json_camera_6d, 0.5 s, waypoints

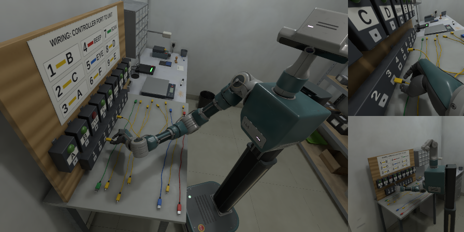R -320 125 871, -87 33 36, 8 -64 76, 7, tips 15 31 124, 16 63 125, 6 43 74, -10 41 66, -21 39 59. Base. Camera 1562, 15 -75 -65
{"arm": {"position": [-0.320, 0.125, 0.871], "rotation": [-0.484, -0.693, -0.535, 0.078, -0.643, 0.762], "gripper": 0.007, "thumb": [0.015, 0.031, 0.124], "index": [0.016, 0.063, 0.125], "middle": [0.006, 0.043, 0.074], "ring": [-0.010, 0.041, 0.066], "little": [-0.021, 0.039, 0.059]}, "base": [0.000, 0.000, 0.000]}

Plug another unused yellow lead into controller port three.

{"arm": {"position": [-0.319, 0.127, 0.870], "rotation": [-0.484, -0.693, -0.534, 0.078, -0.643, 0.762], "gripper": 0.000, "thumb": [0.016, 0.049, 0.120], "index": [0.018, 0.044, 0.121], "middle": [0.006, 0.043, 0.072], "ring": [-0.010, 0.041, 0.063], "little": [-0.021, 0.039, 0.057]}, "base": [0.000, 0.000, 0.000]}
